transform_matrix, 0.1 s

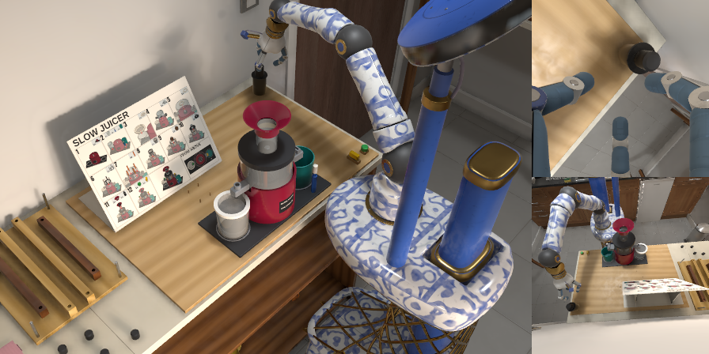R 718 -149 204, 34 -8 -94, 22 -96 16, 55, tips 0 -37 147, 30 18 147, -30 17 146. Base. Camera -509 1088 1433, 49 -50 -72, -71 -71 0
matrix: 0.914 0.222 0.340 0.718 0.262 -0.962 -0.076 -0.149 0.310 0.159 -0.937 0.204; gripper: 0.055; thumb: 0.000 -0.037 0.147; index: 0.030 0.018 0.147; middle: -0.030 0.017 0.146
base: 0.000 0.000 0.000

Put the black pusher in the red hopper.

matrix: 0.882 0.264 0.390 0.758 0.322 -0.942 -0.092 -0.174 0.343 0.207 -0.916 0.181; gripper: 0.056; index: 0.030 0.017 0.146; middle: -0.031 0.018 0.147
